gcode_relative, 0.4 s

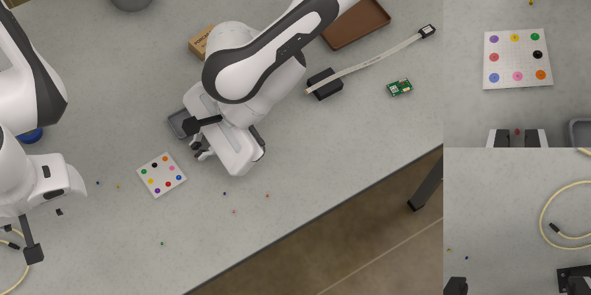R 413 -445 154, 4 2 -100, -29 -96 -3, 80. L 419 -106 26, -6 -72 -69, -100 9 0, 12. Camera 913 -440 1248, -35 27 -90, 59 81 2

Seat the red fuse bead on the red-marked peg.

T1 G91 G1 X0.0 Y0.1 Z0.0
T2 G91 G1 X-0.5 Y-6.1 Z-8.4
